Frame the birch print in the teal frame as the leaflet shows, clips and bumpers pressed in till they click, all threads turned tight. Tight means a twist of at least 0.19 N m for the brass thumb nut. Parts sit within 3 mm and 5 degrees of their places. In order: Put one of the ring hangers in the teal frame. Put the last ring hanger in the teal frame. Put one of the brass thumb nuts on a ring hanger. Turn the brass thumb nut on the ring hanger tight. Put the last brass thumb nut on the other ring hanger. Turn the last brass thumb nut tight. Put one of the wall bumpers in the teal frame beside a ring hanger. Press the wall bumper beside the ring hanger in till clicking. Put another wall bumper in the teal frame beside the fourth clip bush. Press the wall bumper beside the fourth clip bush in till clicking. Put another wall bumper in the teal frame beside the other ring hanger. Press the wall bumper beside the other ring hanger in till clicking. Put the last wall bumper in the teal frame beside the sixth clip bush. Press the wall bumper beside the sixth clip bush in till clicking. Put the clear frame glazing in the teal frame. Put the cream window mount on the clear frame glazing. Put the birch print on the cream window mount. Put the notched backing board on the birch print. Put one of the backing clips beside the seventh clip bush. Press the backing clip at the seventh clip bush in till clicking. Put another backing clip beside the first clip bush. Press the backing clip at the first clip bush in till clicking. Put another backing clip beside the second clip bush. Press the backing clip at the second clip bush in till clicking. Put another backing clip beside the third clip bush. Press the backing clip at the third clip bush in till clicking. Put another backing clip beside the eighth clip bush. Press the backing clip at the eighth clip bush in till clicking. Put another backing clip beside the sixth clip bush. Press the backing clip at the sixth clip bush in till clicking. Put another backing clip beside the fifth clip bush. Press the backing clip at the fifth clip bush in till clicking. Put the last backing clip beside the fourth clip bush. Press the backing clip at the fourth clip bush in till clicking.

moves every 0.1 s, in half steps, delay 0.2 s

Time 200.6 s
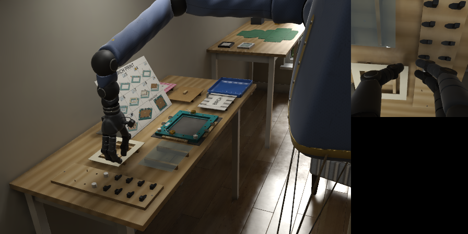C525 R433672540501600500455500411027t500475677i515524678m485524678e499545619

R471520481
R491508494
hold
hold
hold
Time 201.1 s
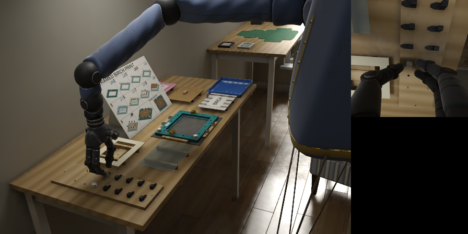C525 R422678533500600500455500411027t500475677i515524678m485524678e492551605

R501508497
R502518499
R503520501
R502516499
R502510499
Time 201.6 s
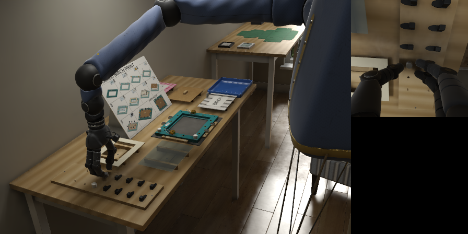C525 R422681533500600500455500411027t500475677i515524678m485524678e492552605

R502506499
hold
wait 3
Rt500505500i500495500m500495500
hold
Rt500506500i500495500m500495500
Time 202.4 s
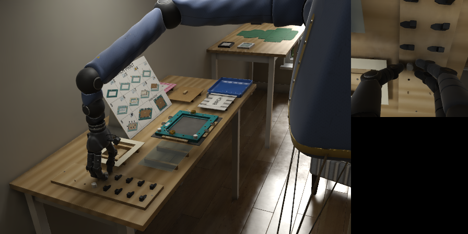C525 R422683533500600500455500411027t500475677i515524678m485524678e492554605

Rt500506500i500495500m500495500
Rt500506500i500495500m500495500
R502500496t500506500i500495500m500495500
Rt500506500i500495500m500495500
Rt500500499i500495500m500495500
